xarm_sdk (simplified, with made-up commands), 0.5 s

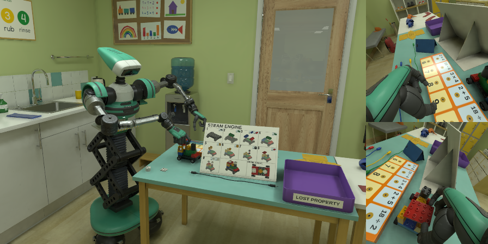R 502 131 103, -5 27 -96, 97 25 2, 27, tips 16 19 107, 16 76 108, 6 45 63, -11 43 56, -22 41 51. L 457 363 151, 17 -39 -91, -91 -41 1, 28, tips 14 -17 124, 15 -76 126, 6 -43 74, -10 -40 66, -21 -39 60. Base. Camera 1620 -1143 655, -64 73 -23, 75 66 1
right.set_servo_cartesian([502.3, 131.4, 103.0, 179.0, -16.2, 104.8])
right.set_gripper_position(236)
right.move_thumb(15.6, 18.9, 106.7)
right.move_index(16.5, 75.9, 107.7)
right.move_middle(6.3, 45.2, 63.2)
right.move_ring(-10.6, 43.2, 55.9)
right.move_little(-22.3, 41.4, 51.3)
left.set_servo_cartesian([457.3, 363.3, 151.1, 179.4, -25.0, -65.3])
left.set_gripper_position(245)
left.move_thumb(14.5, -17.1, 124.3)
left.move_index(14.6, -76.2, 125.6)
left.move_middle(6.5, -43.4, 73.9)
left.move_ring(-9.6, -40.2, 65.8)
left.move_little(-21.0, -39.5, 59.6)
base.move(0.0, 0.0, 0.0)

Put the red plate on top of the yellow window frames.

right.set_servo_cartesian([503.8, 126.6, 114.1, 179.3, -21.2, 104.7])
right.set_gripper_position(101)
right.move_thumb(15.7, 25.5, 104.8)
right.move_index(17.5, 68.4, 105.1)
right.move_middle(6.3, 45.2, 63.1)
right.move_ring(-10.8, 43.5, 55.5)
right.move_little(-21.7, 41.3, 52.2)
left.set_servo_cartesian([457.3, 363.5, 151.0, 179.4, -25.0, -65.2])
left.move_thumb(14.6, -16.7, 124.4)
left.move_index(14.5, -76.1, 125.5)
left.move_middle(6.5, -44.3, 73.2)
left.move_ring(-9.7, -40.2, 65.8)
left.move_little(-20.7, -39.4, 59.8)
